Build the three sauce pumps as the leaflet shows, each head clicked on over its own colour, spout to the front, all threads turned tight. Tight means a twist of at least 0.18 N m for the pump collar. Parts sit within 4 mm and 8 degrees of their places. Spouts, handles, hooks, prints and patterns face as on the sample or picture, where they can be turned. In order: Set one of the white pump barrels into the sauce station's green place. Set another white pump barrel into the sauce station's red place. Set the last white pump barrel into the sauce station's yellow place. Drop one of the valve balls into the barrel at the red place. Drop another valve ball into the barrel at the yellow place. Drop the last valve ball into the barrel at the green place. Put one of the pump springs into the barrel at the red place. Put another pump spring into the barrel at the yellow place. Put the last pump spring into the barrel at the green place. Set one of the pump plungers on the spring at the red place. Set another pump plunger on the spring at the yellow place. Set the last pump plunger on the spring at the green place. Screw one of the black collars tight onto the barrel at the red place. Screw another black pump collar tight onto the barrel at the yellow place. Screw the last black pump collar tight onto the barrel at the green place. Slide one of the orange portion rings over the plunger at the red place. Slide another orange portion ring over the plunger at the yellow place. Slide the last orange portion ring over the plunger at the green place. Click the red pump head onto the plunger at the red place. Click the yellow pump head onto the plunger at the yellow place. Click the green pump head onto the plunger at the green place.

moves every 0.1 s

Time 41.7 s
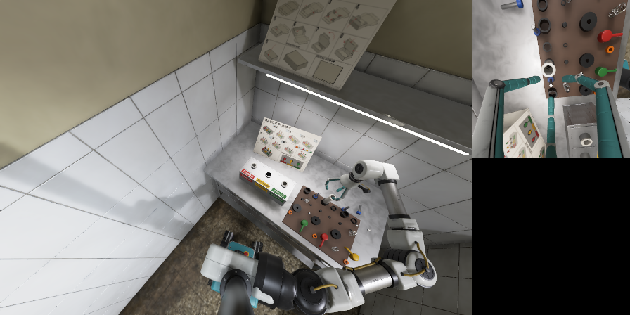C558 R647729333499600500404499472054t500467699i529517699m471517700e645663245

R522515489
R510510494
R503504498
hold
hold
hold
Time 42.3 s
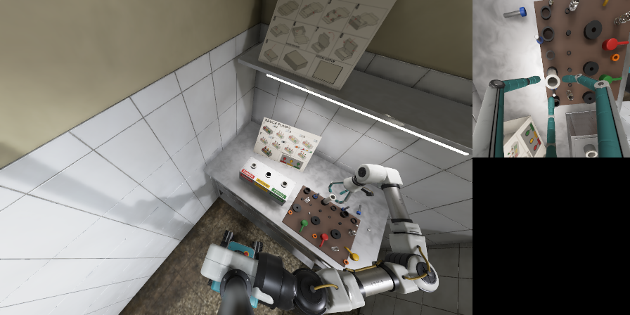C558 R651732331500600500404500472054t500467699i529517699m471517700e645664242

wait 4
R498498499
hold
hold
R498504499
R498510499
R498519499
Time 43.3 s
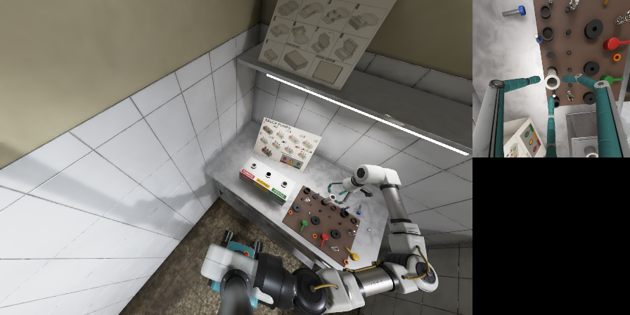C558 R651735331500600500404500472054t500467699i529517699m471517700e645664242

R499523499
R499521499
R498516499
R498509499
hold
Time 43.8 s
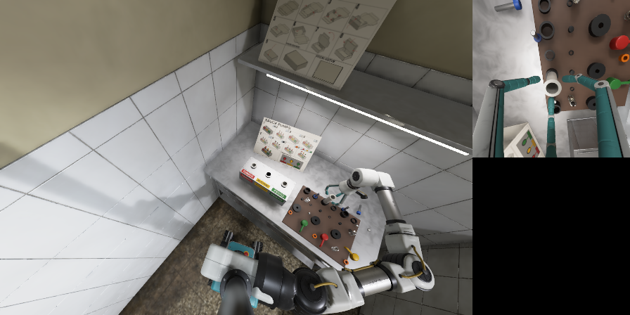C558 R651743331500600500404500472054t500467699i529517699m471517700e645667242

hold
hold
Rt500502500i498499500m503499500
Rt500504500i496498500m505497500
hold
Rt500504500i496498500m505497500
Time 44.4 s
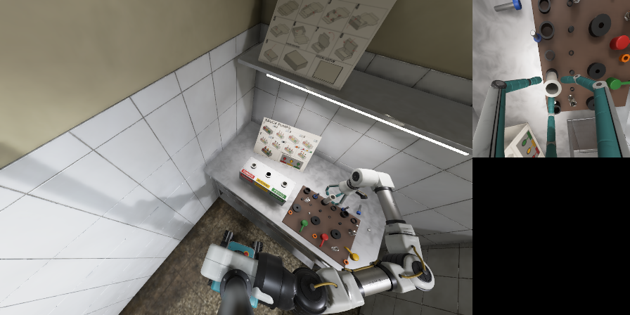C558 R651743330500600500404500472045t500470699i526515699m476514700e645667242

Rt500504500i496498500m505497500
Rt500504500i496498500
Rt500504500i496498500m505497500
Rt500504500i496497500m505497500
Rt500504500i496497500
